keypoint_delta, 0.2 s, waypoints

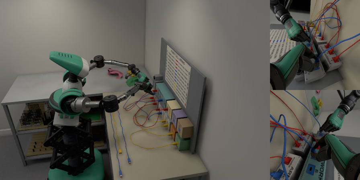R 138 923 1611, 70 71 13, -18 0 98, 3, tips 14 34 124, 16 60 126, 7 45 63, -10 43 56, -22 42 51. L 112 922 1755, 70 70 14, -19 0 98, 4, tips 15 -33 124, 16 -59 126, 7 -45 63, -10 -43 56, -22 -42 51. Base. Camera 1091, 0 48 88, 100 1 0

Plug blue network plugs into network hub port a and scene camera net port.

R500500500500499505502499496t501507498i501493498m500500501r500500501l501499501 L500500500501501496499501505t501491498i501509498m500500501r500500500l501501500 B500500500
